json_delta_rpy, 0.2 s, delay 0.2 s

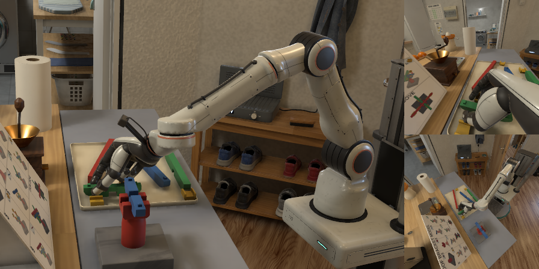R 766 -108 35, 59 -11 -80, -19 -98 0, 18, tips 22 39 176, 22 95 178, 9 62 105, -14 57 93, -30 56 84. Base. Camera 1127 1222 709, -41 -84 -35, -91 41 7

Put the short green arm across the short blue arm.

{"arm": {"grip": 0.06, "thumb": {"thumb_x": -0.1, "thumb_y": 8.6, "thumb_z": 0.0}, "index": {"index_x": 0.7, "index_y": -8.5, "index_z": 0.1}}}
